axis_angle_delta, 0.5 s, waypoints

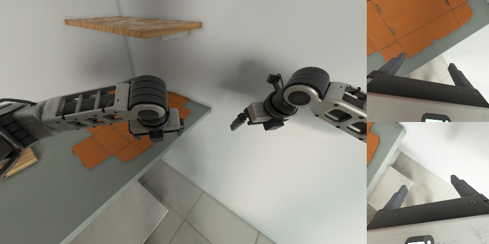R 500 -180 80, 46 12 -88, 24 -97 0, 110. L 428 112 81, 45 11 -88, 24 -97 0, 110. Base. Head 6 40. Camera 125 8 393, 76 7 -64, 10 -100 0

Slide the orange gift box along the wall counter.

right position: 0.0 0.1 0.1; rotation: -0.15 -0.45 0.88 0.1
left position: -0.1 0.2 0.0; rotation: -0.48 -0.83 -0.27 0.2
base: 1.2 0.0 8.6
head: -0.3 0.0
